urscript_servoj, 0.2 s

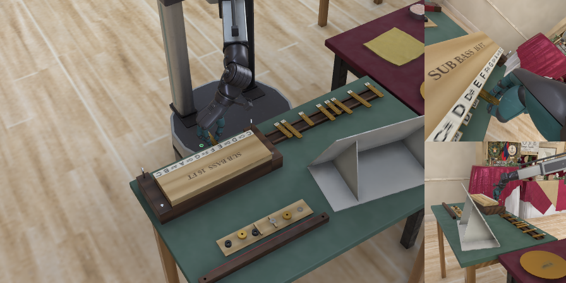R joints 28 74 153 -39 -60 78, 602 -404 74, 1 -2 -100, 0 -100 2, 13, tips 15 33 122, 24 61 122, 6 61 123, -8 29 64, -17 31 56. Torso joints 696. Base. Camera 1743 -938 1334, -64 30 -71, 48 87 -7
servoj([0.4940, 1.2927, 0.153, -0.6736, -1.0435, 1.3573])
rq_move(218)
set_thumb([0.015, 0.033, 0.122])
set_index([0.024, 0.061, 0.122])
set_middle([0.006, 0.061, 0.123])
set_ring([-0.008, 0.029, 0.064])
set_little([-0.017, 0.031, 0.056])
set_torso([0.696])
set_base([0.000, 0.000, 0.0000])

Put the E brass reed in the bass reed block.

servoj([0.4894, 1.2948, 0.158, -0.6736, -1.0467, 1.3599])
rq_move(254)
set_thumb([0.016, 0.046, 0.118])
set_index([0.023, 0.054, 0.121])
set_middle([0.005, 0.054, 0.120])
set_ring([-0.008, 0.029, 0.063])
set_little([-0.017, 0.031, 0.057])
set_base([0.000, 0.000, -0.0002])
